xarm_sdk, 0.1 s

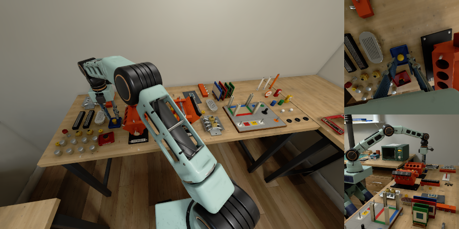R 558 377 868, -1 -1 -100, 0 -100 1, 34. Base. Camera 0 123 1393, 70 -11 -71, -15 -99 0
arm.set_servo_cartesian([558.4, 376.8, 867.6, 179.7, 0.6, -0.1])
arm.set_gripper_position(207)
base.move(0.0, 0.0, 0.0)

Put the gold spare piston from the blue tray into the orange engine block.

arm.set_servo_cartesian([557.9, 379.9, 856.6, 179.6, 0.6, -0.1])
base.move(0.0, 0.1, 0.0)
